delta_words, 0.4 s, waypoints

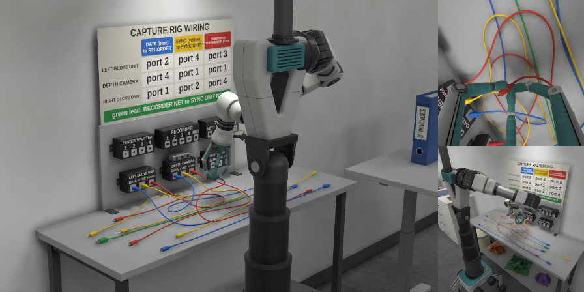R -16 749 2344, -20 97 16, -14 13 -98, 4, tips 0 -14 198, 3 4 196, -6 4 197. Base. Camera 843, 0 26 97, 100 -1 0

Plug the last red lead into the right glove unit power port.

R right 53 away 102 cw 12 tipright 1 open 11t500519493i482488490m522484488 B500500500
